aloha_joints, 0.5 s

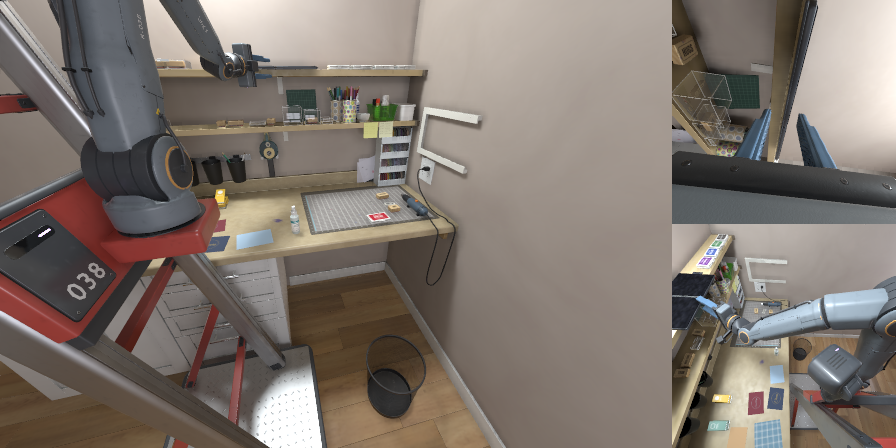R joints -79 10 117 33 -42 64, 249 697 1402, 53 85 0, 0 0 100, 42. Torso joints 737. Camera 262 -495 1351, 19 84 -51, 97 -22 -1
[-1.382, 0.177, 2.040, 0.582, -0.731, 1.120, 0.33, 0.737]

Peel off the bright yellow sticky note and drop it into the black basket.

[-1.219, 0.170, 2.105, 0.424, -0.794, 0.918, 0.33, 0.737]
